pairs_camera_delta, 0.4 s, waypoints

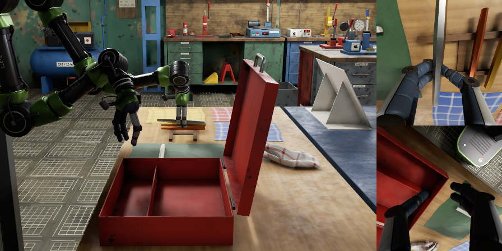R -183 39 1359, 0 97 26, -63 -20 75, 43, tips 0 -30 145, 12 30 147, -12 30 147. L -23 -4 1833, 0 96 27, 15 -26 95, 0, tips 0 4 142, 12 -2 145, -12 -2 145. Base. Camera 545, 0 -96 -27

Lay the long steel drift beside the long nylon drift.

R: grip=+1 thumb thumb_x=+0 thumb_y=+0 thumb_z=+0 index index_x=+0 index_y=-1 index_z=+0 middle middle_x=+0 middle_y=-1 middle_z=+0 | L: position x=-17 y=+3 z=-47 rotation rx=+0.1 ry=+11.9 rz=+3.2 thumb thumb_x=+0 thumb_y=-16 thumb_z=-10 index index_x=+0 index_y=+14 index_z=-8 middle middle_x=+0 middle_y=+15 middle_z=-8 | base forward=+0 left=+0 turn_left=+0.0
